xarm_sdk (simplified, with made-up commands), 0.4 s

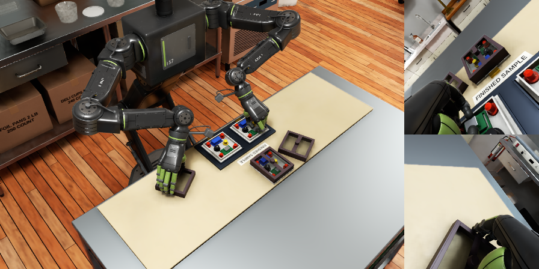R 447 -295 39, -1 0 -100, 49 -87 0, 96, tips 14 -13 123, 21 106 124, 4 106 126, -13 106 122, -28 100 105. L 462 77 38, 13 9 -99, -99 3 -13, 4, tips 18 -33 106, 18 -59 108, 6 -45 64, -10 -43 57, -22 -41 52. Base. Camera 1146 -780 1122, -53 45 -72, 65 76 0
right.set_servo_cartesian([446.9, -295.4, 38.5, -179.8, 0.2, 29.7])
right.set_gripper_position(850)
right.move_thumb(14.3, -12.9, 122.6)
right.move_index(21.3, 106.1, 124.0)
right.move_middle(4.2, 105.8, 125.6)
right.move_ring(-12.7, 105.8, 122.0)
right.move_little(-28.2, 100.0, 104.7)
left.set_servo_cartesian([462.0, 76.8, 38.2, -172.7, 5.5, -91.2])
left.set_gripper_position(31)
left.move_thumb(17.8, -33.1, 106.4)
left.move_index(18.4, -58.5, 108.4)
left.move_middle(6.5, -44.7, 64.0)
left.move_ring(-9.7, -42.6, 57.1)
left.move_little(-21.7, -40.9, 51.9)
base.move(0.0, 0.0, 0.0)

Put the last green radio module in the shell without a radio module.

right.set_servo_cartesian([447.0, -295.5, 38.0, -179.8, 0.2, 29.7])
right.set_gripper_position(788)
right.move_thumb(14.3, -5.9, 124.7)
right.move_index(21.8, 103.3, 124.9)
right.move_middle(4.4, 103.5, 125.9)
right.move_ring(-12.7, 103.7, 122.9)
right.move_little(-28.5, 100.0, 104.7)
left.set_servo_cartesian([461.2, 73.3, 36.4, -172.5, 0.8, -91.6])
left.set_gripper_position(2)
left.move_thumb(17.4, -36.0, 104.4)
left.move_index(19.2, -53.5, 105.9)
left.move_middle(6.5, -44.7, 63.9)
left.move_ring(-9.7, -42.7, 56.9)
left.move_little(-21.4, -40.9, 51.8)
base.move(0.1, 0.0, 0.0)
